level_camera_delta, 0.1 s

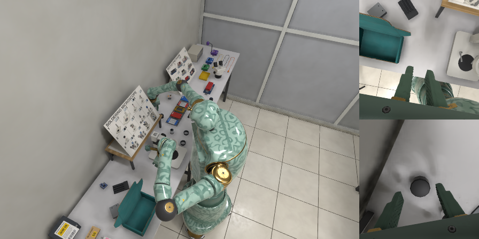R -215 1399 1354, 0 100 0, 94 0 33, 57. L -111 1089 641, -27 96 11, 40 1 92, 22. Base. Camera 1443, 1 75 67, 100 -1 0

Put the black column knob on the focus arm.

R501512500500495500500 L500500500
